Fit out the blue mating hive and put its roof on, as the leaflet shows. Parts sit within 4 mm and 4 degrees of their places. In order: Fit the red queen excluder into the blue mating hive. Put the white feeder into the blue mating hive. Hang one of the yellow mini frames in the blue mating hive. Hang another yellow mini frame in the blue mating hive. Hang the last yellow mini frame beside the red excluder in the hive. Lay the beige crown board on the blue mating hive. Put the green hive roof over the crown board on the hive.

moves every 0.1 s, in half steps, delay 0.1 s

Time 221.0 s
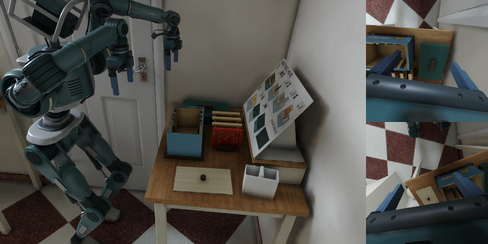C533 R443609471500600500527500596110e410568406 L487618550499600500527500596110e418545525

hold
B501499499
B504496495
B507491489
B511486484
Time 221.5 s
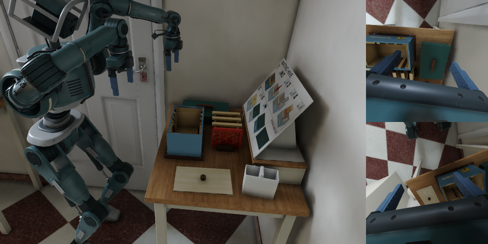C533 R443609469500600499528501596110e409568405 L488618548499600500528500596110e419545524

B514482479
B517479474
B520475470
B523471467
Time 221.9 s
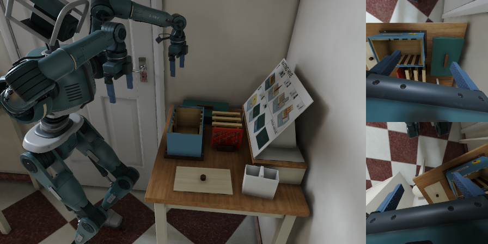C533 R444609454500600500535500594110e406568393 L494618529499600500535500594110e423545512

B524468463
B526466460
B527465458
B529463456
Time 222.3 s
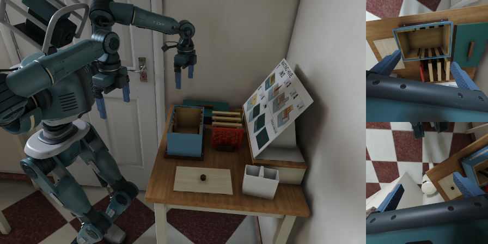C533 R443609427500600500545500589110e399568373 L502618496499600501545500589110e429545489

B529462456
B529462455
B529462456
B529463456
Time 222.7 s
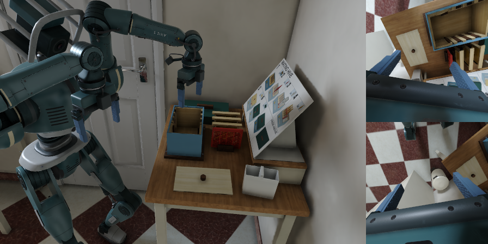C533 R439609397500600500557500582110e388568350 L506618457499600501557500582110e433545460

B527464458
B525467461
B524469463
B523472466
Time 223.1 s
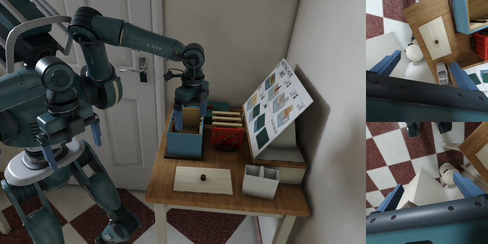C533 R431609370500600500567500574110e373569329 L505618421500600501567500574110e433545433

B520475470
B517478475
B514482479
B510487484
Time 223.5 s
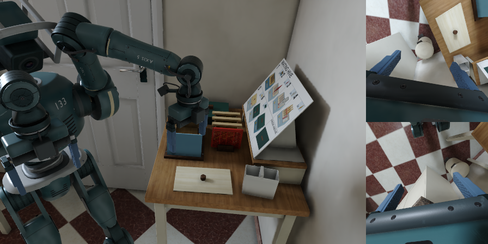C533 R423609352500600500574500568110e362569315 L502618396500600501574500568110e431545413

B507492489
B504496495
hold
hold
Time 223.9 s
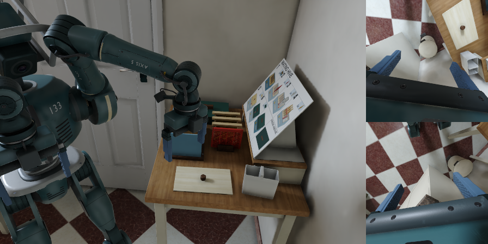C533 R420609346500600500575500566110e357568310 L501618388500600501575500566110e430545405

hold
hold
hold
L507504515500496500460
L518510534500492500460
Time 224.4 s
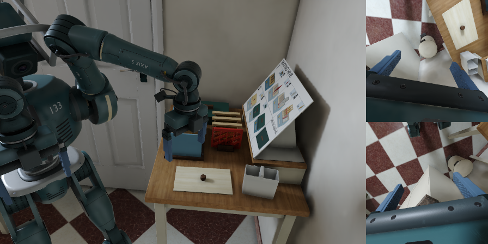C533 R420609346500600500575500566110e357568310 L501618388500600501575500566110e430545405

L531520558500488500460
L541528578500482500460e542492519
L545530590500480500460e552490524
L547530593500480500460e557494524
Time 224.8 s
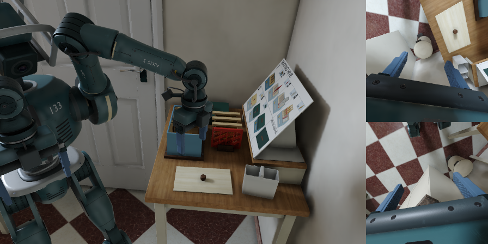C533 R420609346500600500575500566110e357569310 L507622400500600501569500573078e436544408

L549530592502480499461e559500525
L549530592502478499500e561510516
L549530592500478500500e564516508
L549530592500480500500e568516519
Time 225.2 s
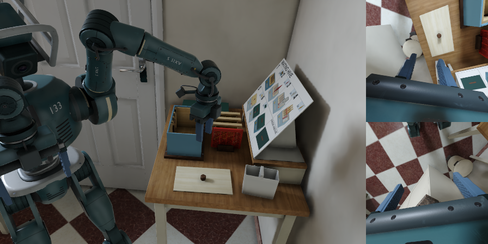C533 R420609346500600500575500566110e357569310 L518628421499600501556500583042e449544413

L547530593502480499500e569514533
L547530593502478499500e569516540
L549530592502478499500e569520545
L549530592500480500500e567524548
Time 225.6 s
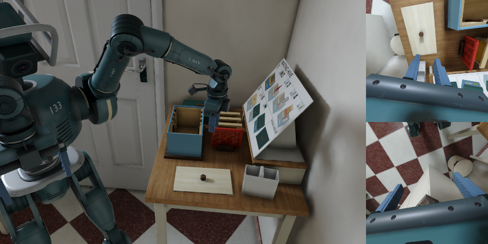C533 R420609346500600500575500566110e357568310 L528635442499600500542500591030e465548420

L547530593500480500500e566530551
L546532591502480499500e562534551
L548536590502480499500e561540554
L546542587502478499500e559546558
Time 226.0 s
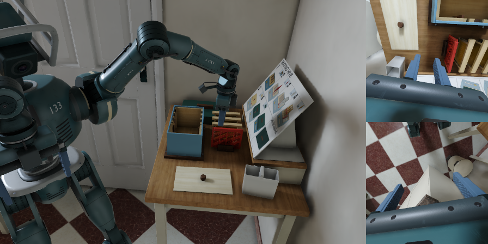C533 R420609346500600500575500566110e357568310 L539642462499600501527500596030e480554431

L542552580500480500500
L536558571500482500500
L524550544501490497500
L511538519
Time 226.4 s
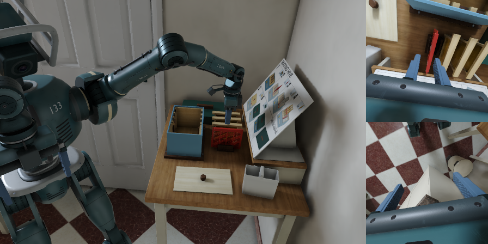C533 R420609347500600500575500566110e357569310 L548653481498600500512500599030e492566444

L505520504
L500508500500500500500
hold
hold
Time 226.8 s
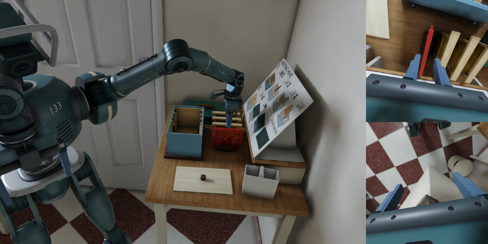C533 R420609346500600500575500566110e357569310 L550658483499600501511499599030e494570446

L502508499
L503520498499500498500
L502528499
L500530500
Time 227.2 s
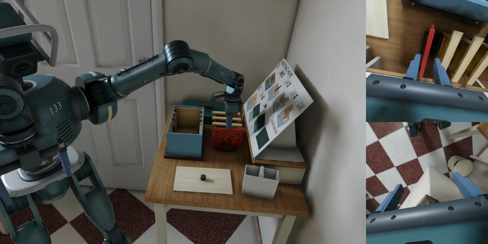C533 R420609346500600500575500566110e357569310 L550661483500600500511500599030e495571446

L500526500
L500520500
L500512500
L500504500
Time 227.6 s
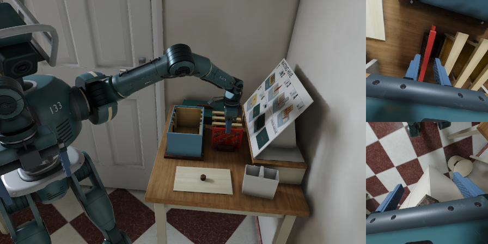C533 R420609346500600500575500566110e357569310 L550666483500600500511500599030e496573447

hold
L500498500500498500470
hold
L500500500
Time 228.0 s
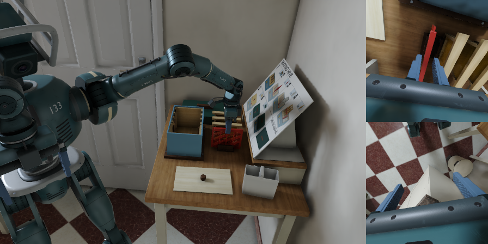C533 R420609346500600500575500566110e357569310 L550666483500600500510500599020e497574447

hold
hold
hold
L500498500
L500488500e495490503
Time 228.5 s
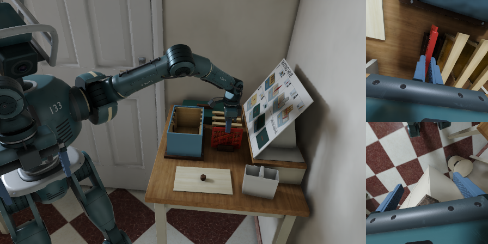C533 R420609346500600500575500566110e357569310 L550666483500600500510500599009e497574447

L500472500e492482502
L500448500e486474497
L500426500e480466494
L500410500e476462491
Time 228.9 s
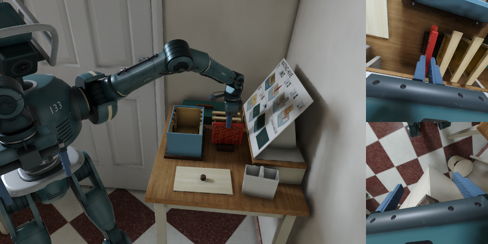C533 R420609347500600500575500566110e357568310 L550658483500600500510500599009e495570447

L498404501e475462494
L494402501e472462496
L483408503e468460494
L455430506e459454487
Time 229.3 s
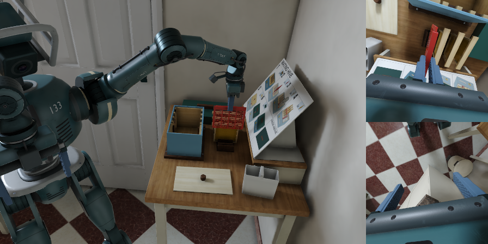C533 R420609346500600500575500566110e357568310 L549636483500600500510500599009e489561445

L425454511e447448483
L410476513e442448481
L402494513501502502500e445454482
L401502514e447460486
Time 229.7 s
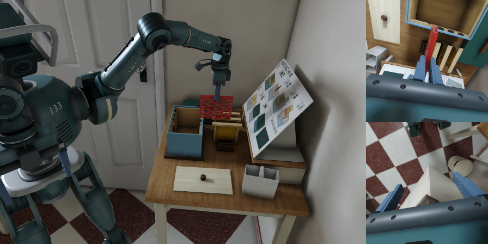C533 R420609346500600500575500566110e357569310 L532627486500600500510500599009e478550442

L403502514e446464488
L405506513e453472489
L413510511e469486477
L441516508e489496481
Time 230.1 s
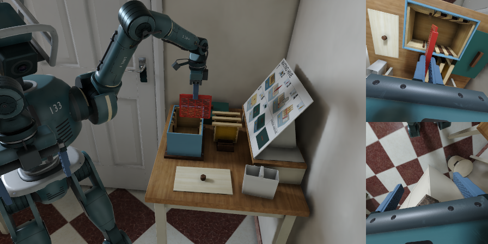C533 R420609347500600500575500566110e357568310 L511629489500600501511499599009e466542439

L470520504e499500494
L488514503
hold
L500500500
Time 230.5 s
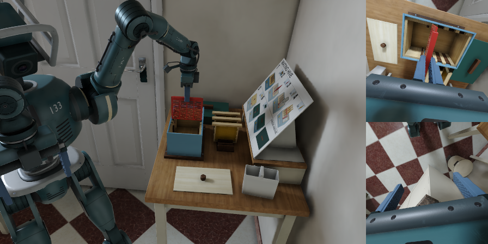C533 R420609347500600500575500566110e357568310 L504632489500600501511499599009e464541437

hold
L501502502
L501510502
L501520502497500499500
L500524500
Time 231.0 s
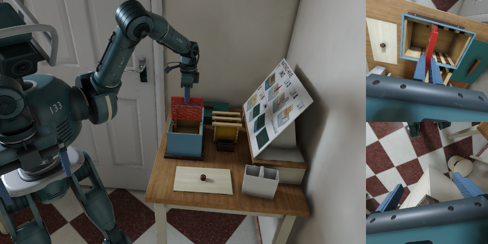C533 R420609346500600500575500566110e357568310 L504632490500600501511499599009e465542437

L500524500
L500522500
L500522500
L500534500
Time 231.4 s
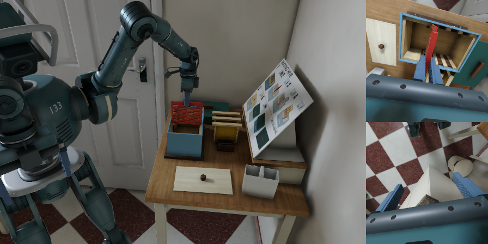C533 R420609346500600500575500566110e357568310 L504638490500600499511501599009e467543439

L500548500
L500554500e522512524
L500558500e522512529
L499560498e527516528
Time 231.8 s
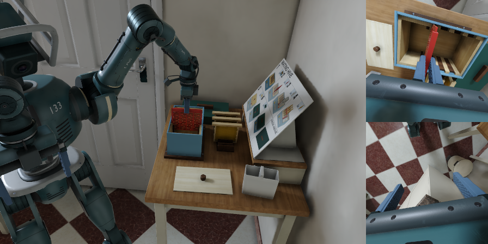C533 R420609346500600500575500566110e357569310 L505648490500600500511500599009e472545443

L499560498e527518528
L500554500e524518528
L500546500e520516525
L500530500e513510518
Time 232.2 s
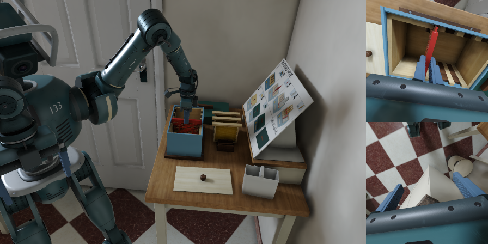C533 R420609346500600500575500566110e357569310 L504661490500600500511500599009e478549449

L500516500e508506509
L499506498e502502503
hold
hold
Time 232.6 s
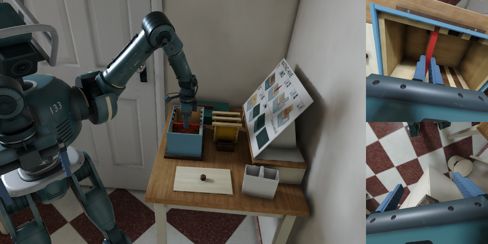C533 R420609346500600500575500566110e357569310 L504665490500600500511500599009e480551452

L502502499500500500511
hold
hold
hold
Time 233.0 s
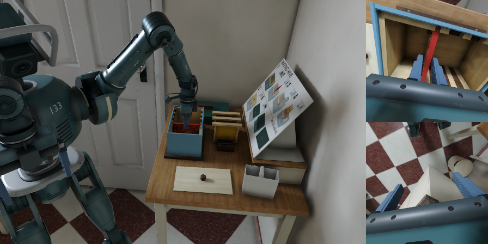C533 R420609346500600500575500566110e357569310 L504665490500600500511500599020e480551452

L498496501
L500482500
L502468496500502500500
L516454481501510502500
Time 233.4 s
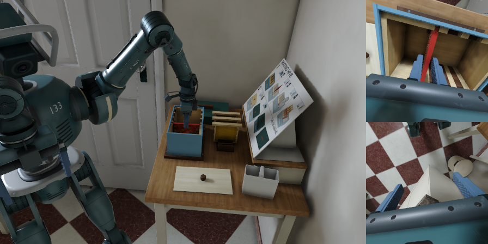C533 R420609347500600500575500566110e357569310 L505663490500600500511500599020e479550451

L534448463504520502510
L551464445508536505500e490500441
L564486433509548506500e502512445
L569496428509550506500e510520447
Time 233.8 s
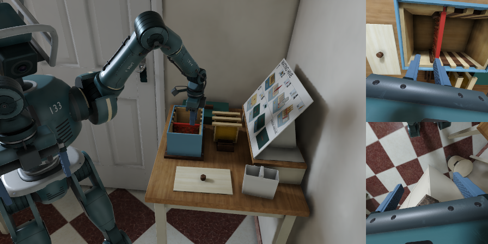C533 R420609346500600500575500566110e357569310 L513654480497600504532497595030e476549439

L570500427510552505500e511524449
L569500428510552505500e511528453
L569500428509552506500e512530458
L570500427509552506500e513532464
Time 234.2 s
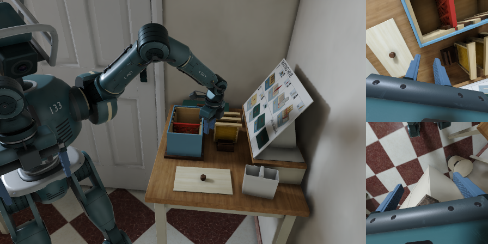C533 R420609346500600500575500566110e357568310 L529654464495599514566493575030e478554428

L570500427510552505500e515534467
L570500430510550505500
L570498430509550506500
L571498429508550505500
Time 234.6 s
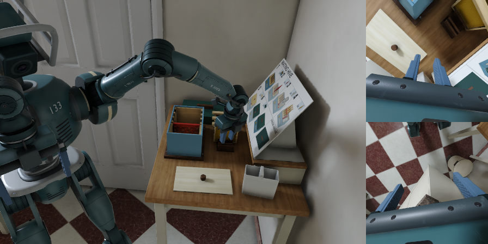C533 R420609346500600500575500566110e357568310 L544654448497597523590493542030e482562420

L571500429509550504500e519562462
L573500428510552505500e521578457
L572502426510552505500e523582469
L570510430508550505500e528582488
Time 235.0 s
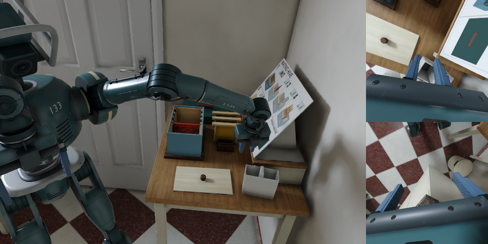C533 R420609346500600500575500566110e357568310 L558654433502596529600496508030e487576412

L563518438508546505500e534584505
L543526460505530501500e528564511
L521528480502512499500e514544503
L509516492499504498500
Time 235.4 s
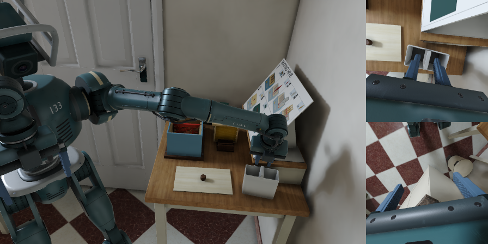C533 R421609346500600500575500566110e357568310 L571660420508594534597501475030e493594412

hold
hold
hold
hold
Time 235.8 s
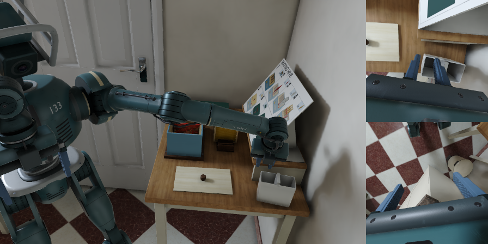C533 R420609346500600500575500566110e357568310 L571661419509594533597500474030e493597412

hold
L498506492
L495516484500502500500
L494526478
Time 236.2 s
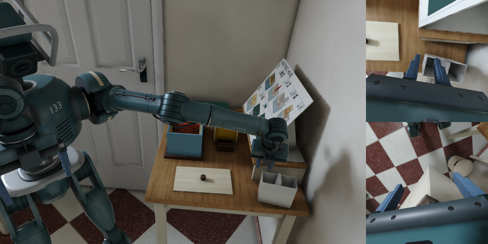C533 R420609347500600500575500566110e357568310 L571662418509594533597500474030e493597412

L493534476501502502500
L495534484
L500532496
L500526500
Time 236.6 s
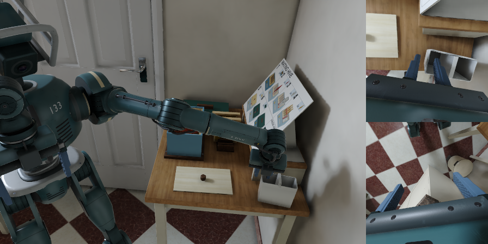C533 R420609346500600500575500566110e357568310 L570669414509594534596501473030e493601410

L500520500
L499512498
L500504500
hold
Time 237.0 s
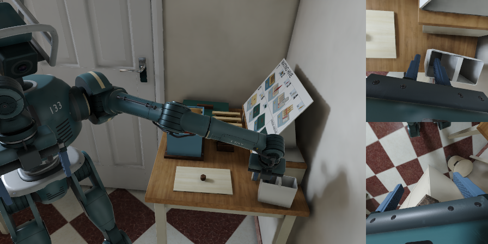C533 R420609346500600500575500566110e357568310 L570673414509594533596501473030e493604411

L500500500500500500470
hold
hold
hold
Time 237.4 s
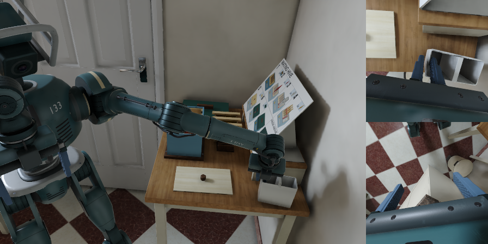C533 R420609346500600500575500566110e357568310 L570673414509594533596501473010e493604411

hold
hold
L498500501
L491496501
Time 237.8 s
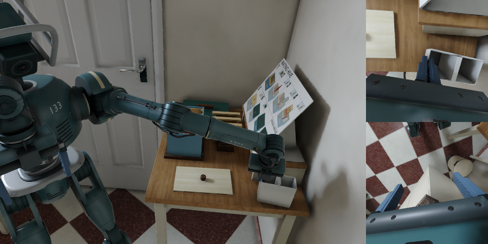C533 R420609346500600500575500566110e357568310 L570673414509594533596501473002e493604410

L482494501
L465494505
L449494505
L442496505
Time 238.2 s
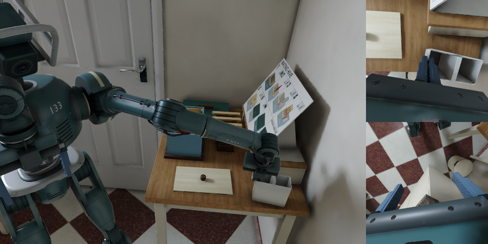C533 R421609346500600500575500566110e357568310 L564672415508594533596501473002e489599405

L445500505
L461502505
L476504503500500500514
L489504502
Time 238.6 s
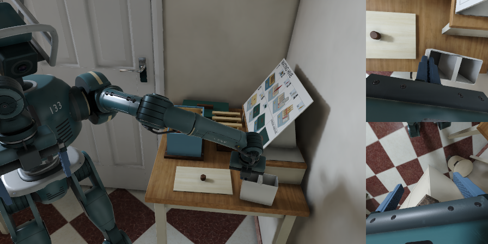C533 R420609346500600500575500566110e357568310 L555672416509594533596501473002e480591397

L496502500
hold
L500498500
L500488500
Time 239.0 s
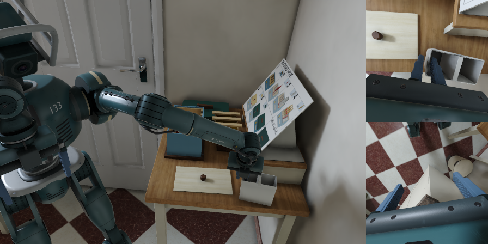C533 R420609346500600500575500566110e357568310 L553672416509594533596501472016e479590396

L503474501500500500514e499482505
L510454497e502474511
L522442494
L545458489
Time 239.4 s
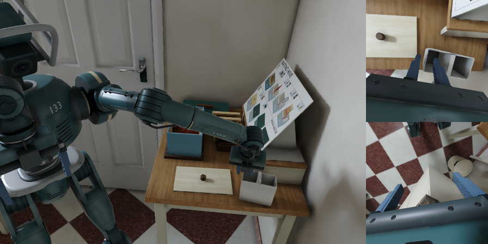C533 R420609346500600500575500566110e357568310 L555664416509594533596501473030e479587397

L562484483
L554498486
L535500493
L516498495
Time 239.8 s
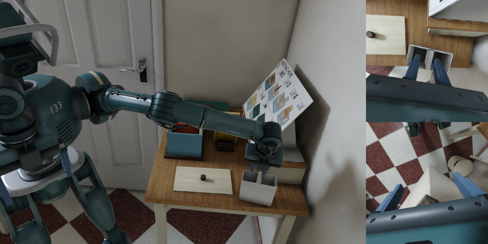C533 R421609346500600500575500566110e357568310 L566661413508594533596501473030e487593405

hold
hold
hold
L502512499
L504526500
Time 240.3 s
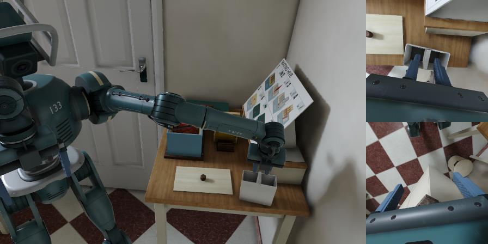C533 R420609346500600500575500566110e357568310 L567661412509594533596501473030e489595406

L504536500
L502538499
L500532500
L500524500
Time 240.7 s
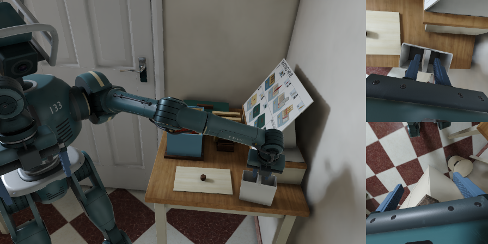C533 R420609346500600500575500566110e357568310 L568668412509594533596501472030e491599407

L500514500
hold
hold
L499500498500500500477
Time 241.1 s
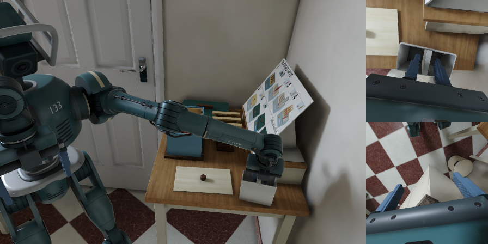C533 R420609346500600500575500566110e357568310 L567671412509594533596501472030e491601407

hold
L500500500
hold
hold
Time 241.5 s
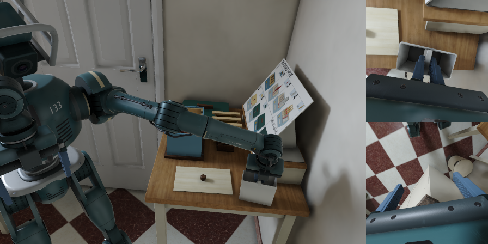C533 R420609346500600500575500566110e357568310 L567671412509594533596501472010e491601407

hold
L500496500
L500484500500500500497
L500466500500500500497
L500436500500500500497
